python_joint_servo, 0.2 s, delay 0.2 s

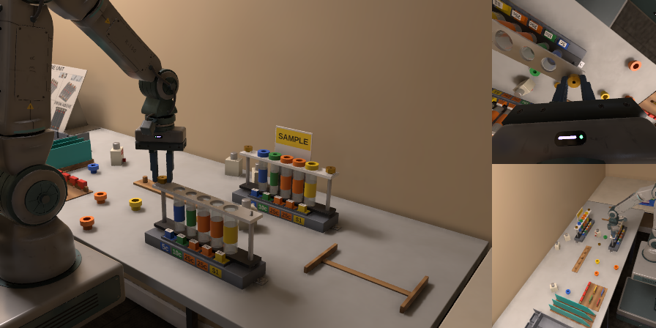R joints 3 2 -1 133 0 45 143, 384 -20 165, 0 0 -100, -55 83 0, 23. Torso joints 541. Base. Camera -361 -819 582, 76 56 -33, 60 -80 2
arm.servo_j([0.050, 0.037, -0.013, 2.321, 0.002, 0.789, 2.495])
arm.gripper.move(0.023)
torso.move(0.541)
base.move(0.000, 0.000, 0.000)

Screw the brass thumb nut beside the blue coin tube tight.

arm.servo_j([0.050, 0.036, -0.012, 2.323, 0.001, 0.789, 2.390])
arm.gripper.move(0.038)
